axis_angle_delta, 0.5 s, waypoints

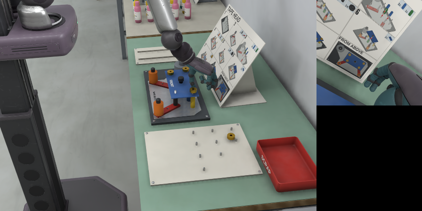R 596 -2 95, 0 -1 -100, 100 -6 0, 41, tips 18 17 125, 23 74 126, 6 73 126, -10 40 66, -21 40 59. Base. Camera 330 -1174 845, 7 82 -57, 99 -11 -3

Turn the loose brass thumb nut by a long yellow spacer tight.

position: -1.7 -3.0 0.0; rotation: 0.86 -0.51 -0.10 0.8; gripper: 3.6; thumb: -0.4 0.6 0.0; index: 0.0 0.1 0.0; middle: 0.0 0.0 0.0; ring: 0.0 0.1 0.0; little: 0.0 0.0 -0.1
base: 0.0 0.0 0.0
